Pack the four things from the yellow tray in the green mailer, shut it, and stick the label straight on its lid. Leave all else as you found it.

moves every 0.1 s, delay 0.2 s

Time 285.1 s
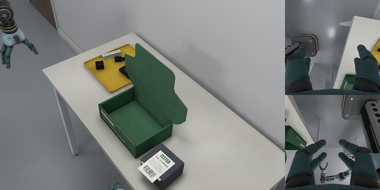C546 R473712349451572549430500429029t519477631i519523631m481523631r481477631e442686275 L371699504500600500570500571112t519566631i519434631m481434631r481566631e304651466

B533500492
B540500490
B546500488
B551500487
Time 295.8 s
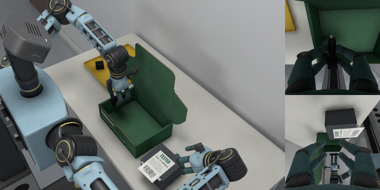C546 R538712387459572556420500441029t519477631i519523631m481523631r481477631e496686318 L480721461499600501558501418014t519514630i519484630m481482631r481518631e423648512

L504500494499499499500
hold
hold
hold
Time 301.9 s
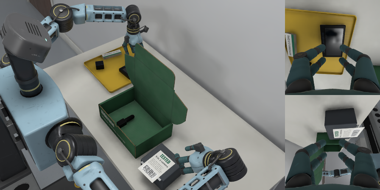C546 R538712387459572556420500440029t519477631i519523631m481523631r481477631e495686318 L491727543500600499565499424032t519524631i519476631m481475631r481525631e417665524

L500525500
L500526500
L500526500
L499526500
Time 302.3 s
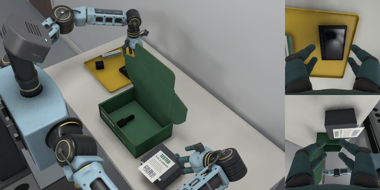C546 R538712387459572556420500441029t519477631i519523631m481523631r481477631e495686318 L491733543500600499565500424087t519552631i519449631m481449632r481551632e418668524

L499526500e505510498
L499525500
L499522500
L498515500
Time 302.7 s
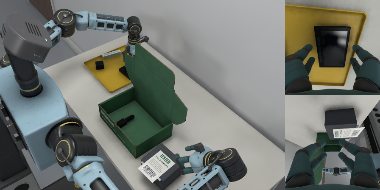C546 R538712387459572556420500441029t519477631i519523631m481523631r481477631e495686318 L492741543500600499565500424093t519555631i519445631m481445631r481554631e419672524

hold
hold
hold
hold
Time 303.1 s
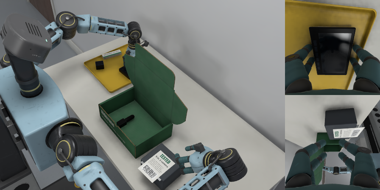C546 R538712387459572556420500441029t519477631i519523631m481523631r481477631e495686318 L492748543500600499565500424094t519555631i519445631m481445631r481555631e420674524

Lt500495500i500505500m500504500r500495500
hold
Lt500495500i500505500r500495500
Lt500495500i500505500m500504500r500495500
Lt500498500i500502500m500501500r500498500
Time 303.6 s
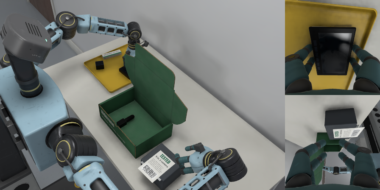C546 R538712387459572556420500440029t519477631i519523631m481523631r481477631e495686318 L492748543500600500565500424087t519551631i519448631m481448631r481552631e420674524

Lt500494501i500510501m500509501r500491501
Lt500488501i500519501m500518501r500483501
Lt500485500i500524500m500523500r500478500
L499494500
L499483500
L495468498500499500500
L489453494
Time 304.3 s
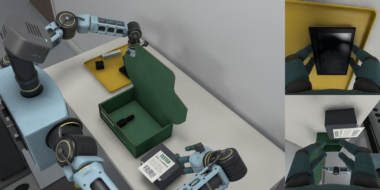C546 R538712387459572556420500440029t519477631i519523631m481523631r481477631e495686318 L492748543500600499565500424082t519548631i519450631m481450632r481548631e420674524

L476449487500497500500
L463454480500495500500
L451462473500493500500
L445467469500492500500e445476512
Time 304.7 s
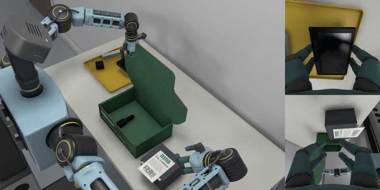C546 R538712387459572556420500440029t519477631i519523631m481523631r481477631e495686318 L488733541500600500567500426082t519548631i519450631m481450632r481548631e415667526

L444473465499491501500e446480508
L445480460499490501500e450486505
L449488454499487501500e457492503
L455494447499485501500e466495501
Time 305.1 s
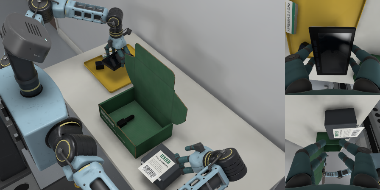C546 R538712387459572556420500440029t519477631i519523631m481523631r481477631e496686318 L471723530501600501574500432082t519548631i519450631m481450632r481548631e396658530

L466497441499483501500e481493498
L477499436499481501500e498489495
L491500433499480501500e517484492
L505500432499478501500e534479488
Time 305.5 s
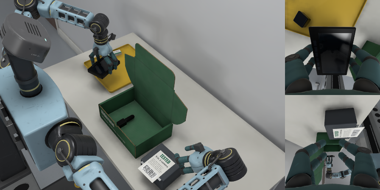C546 R538712387459572556420500440029t519477631i519523631m481523631r481477631e496686318 L457721512501600501584499446082t519548631i519450631m481450632r481548631e383656530

L518500434499476501500e548477482
L527500436499474500500e556478476
L535500439499472500500e560481470
L539501442498471500500e560485465
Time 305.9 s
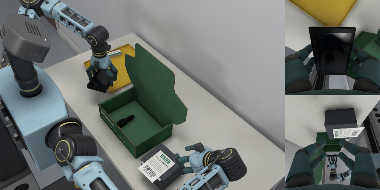C546 R538712387459572556420500440029t519477631i519523631m481523631r481477631e496686318 L460721490500600501595500469082t519548631i519450631m481450632r481548631e392649527

L542501443498470499500
L543501444499469499500
L544501444499469499500
L544501445499468499500
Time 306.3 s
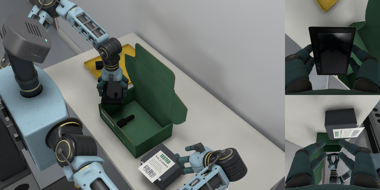C546 R538712387459572556420500440029t519477631i519523631m481523631r481477631e496686318 L471721474499600501600501498082t519548631i519450631m481450632r481548631e412643516

L543501445499469499500
L542501446499469499500
L537501452500473499500
L530501460500478498500
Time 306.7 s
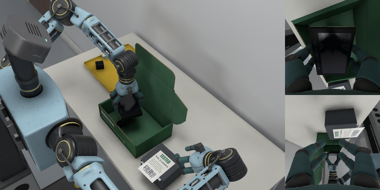C546 R538712387459572556420500441029t519477631i519523631m481523631r481477631e496686318 L487721456499600501594501534082t519548631i519450631m481450632r481548631e429643500

L521500473499485498500
L511500485
L504499494499496499500
hold
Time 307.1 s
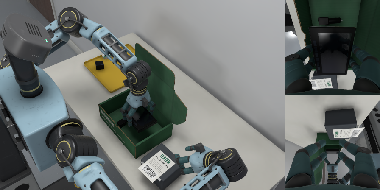C546 R538712387459572556420500441029t519477631i519523631m481523631r481477631e496686318 L499722441499600501581500559082t519548631i519450631m481450632r481548631e439646486

hold
hold
L499509500
L498520501
L498534501
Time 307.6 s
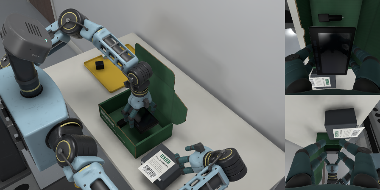C546 R538712387459572556420500440029t519477631i519523631m481523631r481477631e496686318 L499722440500600500580500560082t519548631i519450631m481450632r481548631e439647484

L498543501
L498549500
L497548500e513528500
L498540501e511529504
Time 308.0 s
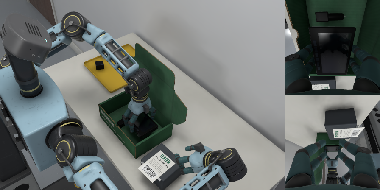C546 R538712387459572556420500441029t519477631i519523631m481523631r481477631e496686318 L499731440500600500580500560082t519548631i519450631m481450632r481548631e442650484

L498530500e508527507
L498517501e505518505
L498507500
hold
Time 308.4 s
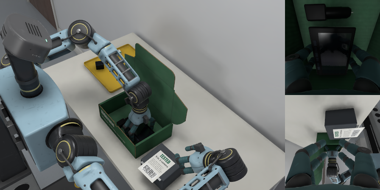C546 R538712387459572556420500441029t519477631i519523631m481523631r481477631e496686318 L499746440500600500580500560082t519548631i519450631m481450632r481548631e445659485

hold
L499500500t500490500i500518500m500517500r500484500
Lt500497500i500506500m500506500r500495500
Lt500501500i500499500m500499500r500501500
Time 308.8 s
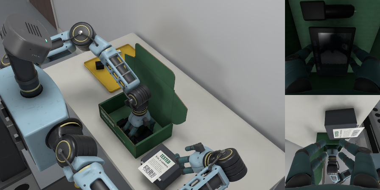C546 R538712387459572556420500440029t519477631i519523631m481523631r481477631e495686318 L499748440500600500580500560082t519548631i519450631m481450632r481548631e446661486

Lt500503500i500497500m500497500r500503500
Lt500505500i500495500m500495500r500505500
Lt500508500i500493500m500492500r500508500
Lt500506500i500496500m500496500r500505500
Lt500503500m500499500r500503500
L498497500
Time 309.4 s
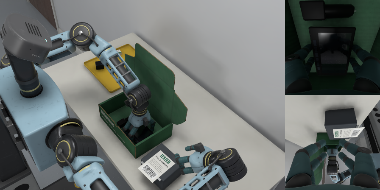C546 R538712387459572556420500440029t519477631i519523631m481523631r481477631e496686318 L499748440500600500580500560091t519553631i519446631m481445631r481553631e446661486

L499488500
L499476501
L499460501
L498448502
